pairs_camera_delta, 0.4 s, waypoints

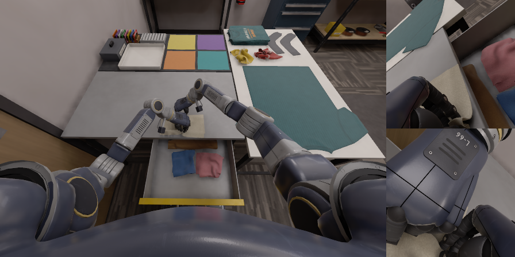R -65 -74 797, 0 50 87, -100 7 -4, 0, tips 16 38 125, 24 49 125, 5 45 124, -10 43 56, -22 41 51. L -54 10 749, 0 50 87, -100 8 -4, 1, tips 12 -35 124, 21 -50 125, 2 -50 125, -10 -43 55, -22 -42 51. Base. Head 0 60. Camera 1431, 0 -50 -87

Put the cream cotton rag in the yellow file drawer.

R: position x=+0 y=-1 z=-1 thumb thumb_x=+2 thumb_y=+28 thumb_z=-13 index index_x=-5 index_y=-15 index_z=-7 middle middle_x=-1 middle_y=-9 middle_z=-7 ring ring_x=+0 ring_y=+0 ring_z=+0 little little_x=+1 little_y=+0 little_z=+0 | L: position x=+0 y=-2 z=-1 rotation rx=-0.1 ry=+0.0 rz=+0.0 grip=-1 thumb thumb_x=+6 thumb_y=-27 thumb_z=-11 index index_x=-1 index_y=+13 index_z=-6 middle middle_x=+4 middle_y=+12 middle_z=-7 ring ring_x=+0 ring_y=+0 ring_z=+0 little little_x=+0 little_y=+0 little_z=+0 | base forward=+0 left=+0 turn_left=+0.0 | head pan=+0.1 tilt=+0.0
